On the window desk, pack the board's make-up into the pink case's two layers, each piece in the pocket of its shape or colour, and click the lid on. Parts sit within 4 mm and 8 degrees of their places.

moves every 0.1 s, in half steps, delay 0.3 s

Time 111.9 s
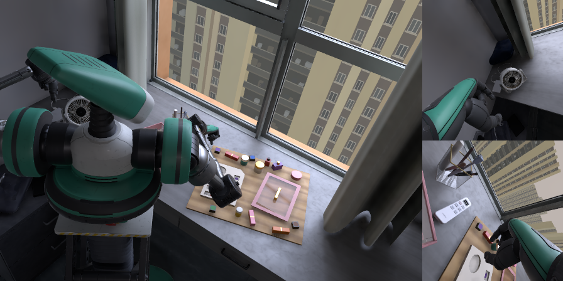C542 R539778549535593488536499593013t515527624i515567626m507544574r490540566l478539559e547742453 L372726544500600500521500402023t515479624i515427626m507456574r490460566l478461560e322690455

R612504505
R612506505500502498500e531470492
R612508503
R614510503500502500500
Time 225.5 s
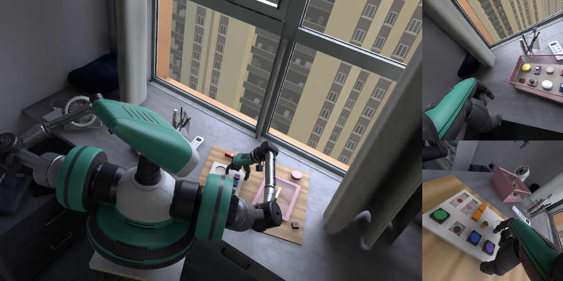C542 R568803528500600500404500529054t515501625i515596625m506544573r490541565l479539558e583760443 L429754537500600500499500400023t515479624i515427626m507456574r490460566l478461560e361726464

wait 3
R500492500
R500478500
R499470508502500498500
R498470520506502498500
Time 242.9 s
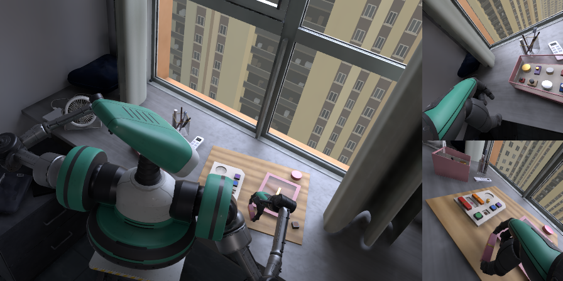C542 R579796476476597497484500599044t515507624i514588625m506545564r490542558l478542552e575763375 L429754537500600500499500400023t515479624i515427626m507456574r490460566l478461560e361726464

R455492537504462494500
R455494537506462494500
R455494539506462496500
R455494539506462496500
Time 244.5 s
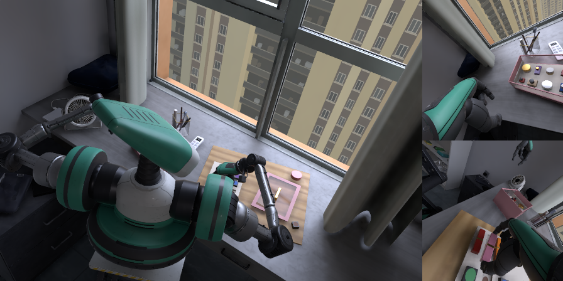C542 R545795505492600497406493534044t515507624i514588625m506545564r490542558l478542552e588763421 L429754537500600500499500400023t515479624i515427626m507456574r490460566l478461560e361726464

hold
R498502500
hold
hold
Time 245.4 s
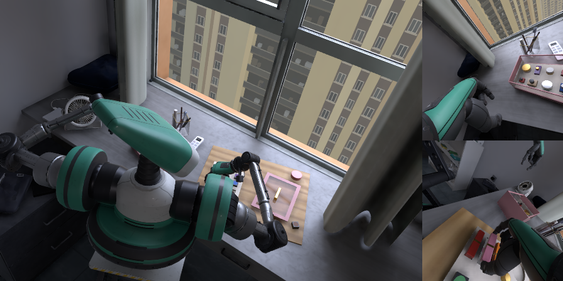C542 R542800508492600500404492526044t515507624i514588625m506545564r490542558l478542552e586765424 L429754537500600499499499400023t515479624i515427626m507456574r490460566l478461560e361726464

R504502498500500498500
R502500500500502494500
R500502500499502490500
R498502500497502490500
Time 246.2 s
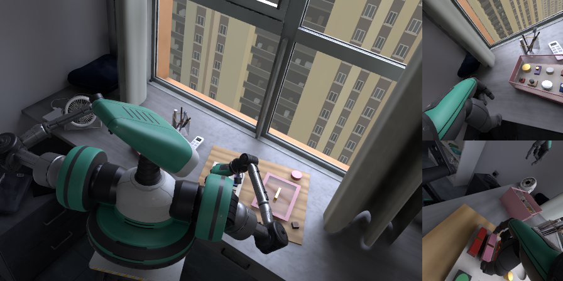C542 R543801508499600499404499528044t515507624i514588625m506545564r490542558l478542552e586765424 L429754537500600500499500400023t515479624i515427626m507456574r490460566l478461560e360726464

R502502504477500506500
R501502510471500510500
R501504510473500508500
R499504508482500505500
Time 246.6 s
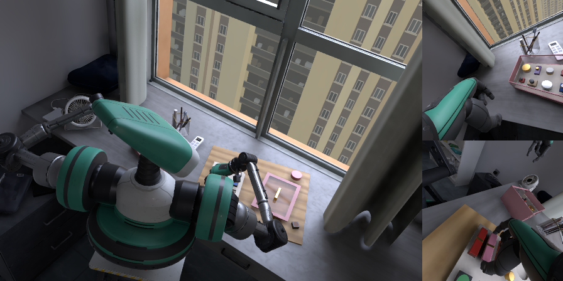C542 R543801507497600492404500528044t515507624i514588625m506545564r490542558l478542552e585765428 L429754537500600500499500400023t515479624i515427626m507456574r490460566l478461560e361726464

R500506504490500503500
hold
hold
hold
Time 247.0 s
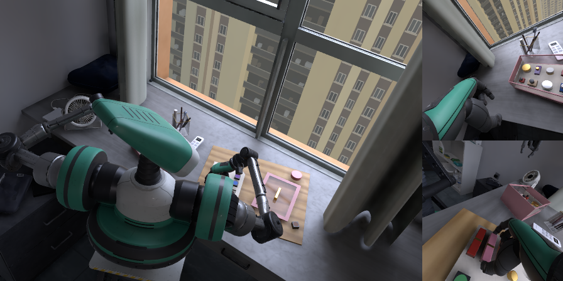C542 R542803509494597478404500528044t515507624i514588625m506545564r490542558l478542552e583765434 L429754537500600500499500400023t515479624i515427626m507456574r490460566l478461560e361726464

Rt500504500i501496500
Rt499500500i500499500
Rt500499500i500501500
Rt500499500i500502500
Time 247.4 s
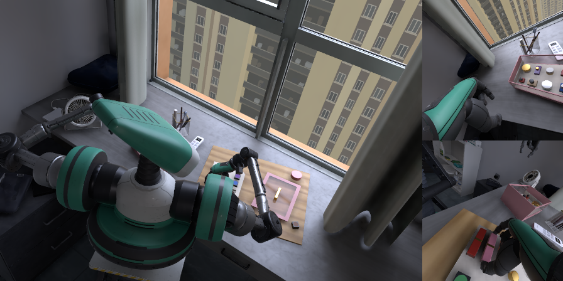C542 R542803509493597477404500528044t515507624i514588625m506545564r490542558l478542552e583765434 L429754537500600500499500400023t515479624i515427626m507456574r490460566l478461560e361726464

Rt501498500i500503500
Rt500497500i500503500
Rt500497500
Rt500497500m500499504r500500502l501498502
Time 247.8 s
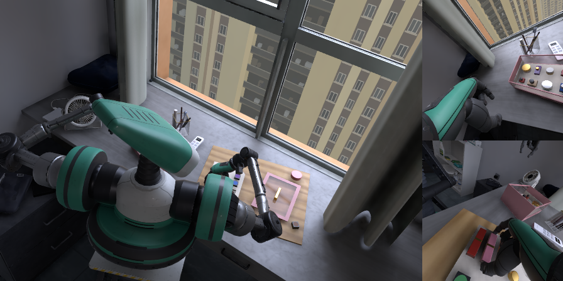C542 R542803509493597478404500528047t515505624i515590625m506545564r490542558l478542552e583765434 L429754537500600500499500400023t515479624i515427626m507456574r490460566l478461560e361726464

Rm500500506r500500504l500499503
Rm500500506r500499503l500500504
Rm500500506l500500503
Rr500500502l500500503
Rm500499503r500500502
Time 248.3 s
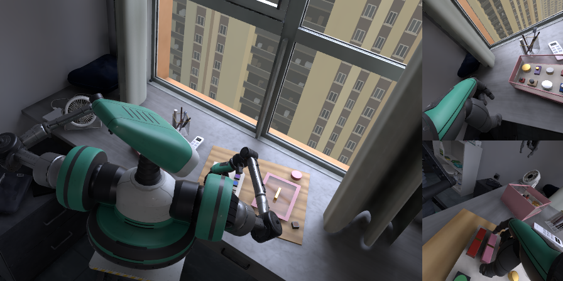C542 R542803509493597478404500528051t515502624i514592625m506544569r490542560l478540554e583765434 L429754537500600500499500400023t515479624i515427626m507456574r490460566l478461560e361726464

hold
R502490500r500500502
R502474500l501499501
R515460493502506498500r500500502
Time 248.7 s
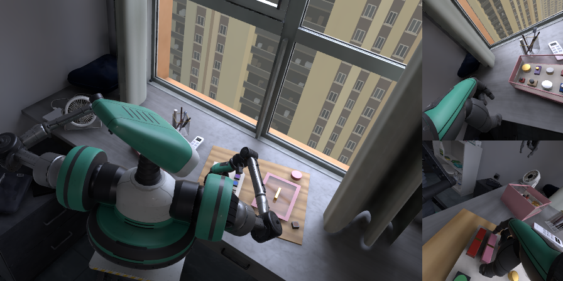C542 R542803509493597478404500528051t515502624i514592625m506543574r490541563l478540558e583765434 L429754537500600500499500400023t515479624i515427626m507456574r490460566l478461560e361726464

R533458483502514498500
R559462468504524498500r500499501l500499501
R579468460506532498500
R592476453506536496500r500499501
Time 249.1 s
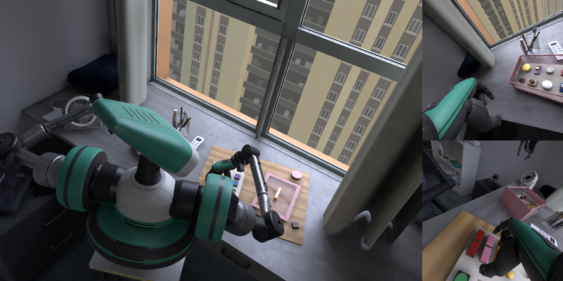C542 R546796507493598479405500532051t515502624i514592625m506543574r490541565l479540559e586763432 L429754537500600499499499400023t515479624i515427626m507456574r490460566l478461560e361726464

R596482453506538496500e534468402
R596488453504540496500e521470405
R596490453504540494500e511476409
R594492453504538494500
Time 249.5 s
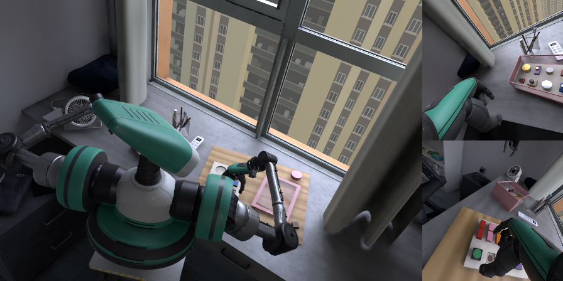C542 R563791499490598486416499554051t515502624i514592625m506543574r490540566l478539560e594757414 L429754537500600500499500400023t515479624i515427626m507456574r490460566l478461560e361726464

R594496453504538494500
R596498453504538494500
R596500453505538492500
R596502453503540492500
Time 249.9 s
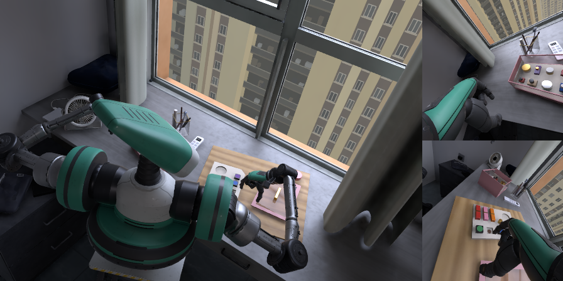C542 R582790490490599492434499575051t515502624i514592625m506543574r490540566l478539560e594754397 L429754537500600499499499400023t515479624i515427626m507456574r490460566l478461560e360726464

R596506453503540492500
R596508455501540492500
R596512455501538492500
R594516455501538492500
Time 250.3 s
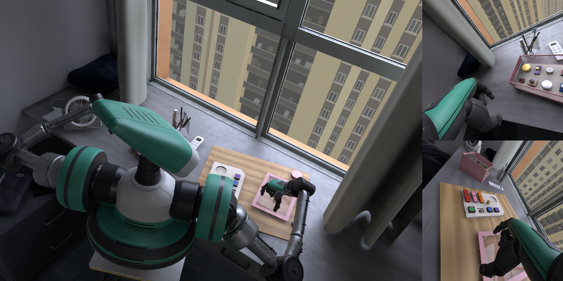C542 R602790481493600498457499590051t515502624i514592625m506543574r490540566l478539560e588757386 L429754537500600500499500400023t515479624i515427626m507456574r490460566l478461560e360726464

R587522459501536492500
R571528465500530494500
R550532476500520494500
R527526486500512496500
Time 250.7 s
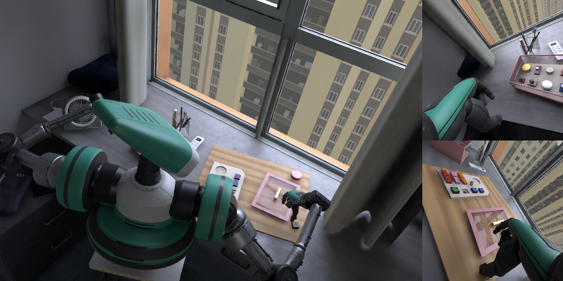C542 R621793472498600500482500598051t515502624i514592625m506543574r490540566l478539560e584759381 L429754537500600500499500400023t515479624i515427626m507456574r490460566l478461560e361726464

R510514495
hold
hold
hold
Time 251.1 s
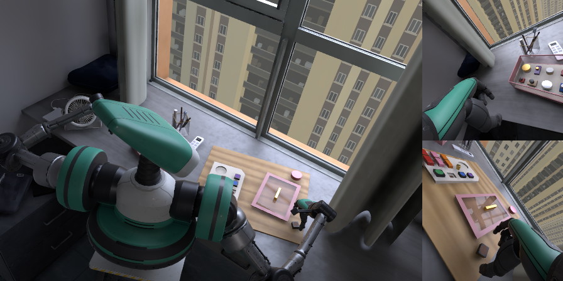C542 R628798469500600500492500600051t515502624i514592625m506543574r490540566l478539560e582760380 L429754537500600500499500400023t515479624i515427626m507456574r490460566l478461560e361726464

R498514498t500506500i501494500
R498528496500498500500t500512500i501488500
R498536496t500512500i500487500
R500532498t500511500i500487500
R500522500t500509500i500495500
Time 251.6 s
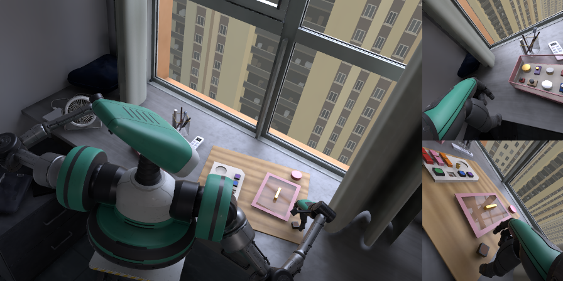C542 R628799468500600500492500600046t515504624i515589625m506543574r490540566l478539560e581761380 L429754537500600500499500400023t515479624i515427626m507456574r490460566l478461560e361726464

Rt500502500i500495500
Rt500502500i500497500
Rt500499500i500500501
Rt500504500i500496500m500500499r500500499l500500499
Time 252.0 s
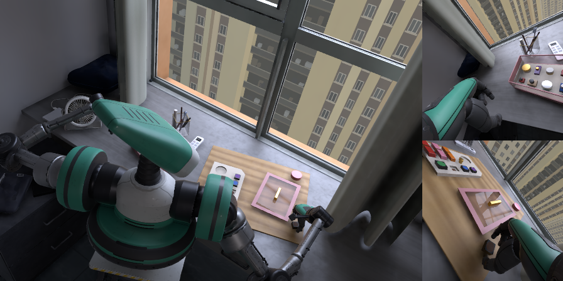C542 R628805468500600500491500600026t515518624i515576625m506543574r490540566l478539560e580762380 L429754537500600500499500400023t515479624i515427626m507456574r490460566l478461560e361726464

Rt500502500i500499500m500501500r499500500l501500500
Rt500505500i500493500m500500501
Rt500505500m500500501r500500501
Ri500494500
Rt500504500i500493500
Rt500504500i500493500
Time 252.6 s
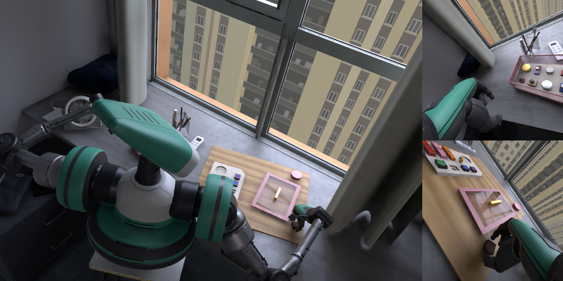C542 R628805468500600500491500600020t515521624i515571626m506543574r490540566l479539560e580762380 L429754537500600500499500400023t515479624i515427626m507456574r490460566l478461560e361726464

Rt500504500i500493500
Rt500502500i500496499
Rt500506498i501493497m500500498r500500498l500501499
Rt500507498i501493497m500500497r500500497l500500497
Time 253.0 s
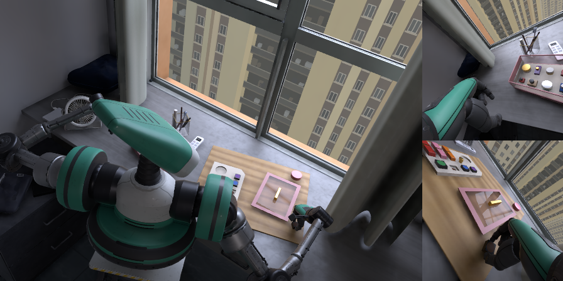C542 R628805468500600500491500600013t515525625i515564626m506543574r490540566l479539560e580762380 L429754537500600500499500400023t515479624i515427626m507456574r490460566l478461560e361726464

Rt500510498i501492498m500500497
Rm500500497r500500497l501500497
Rt501508499m500500497r500500497
Ri501491498m500500497r500500497l501501498
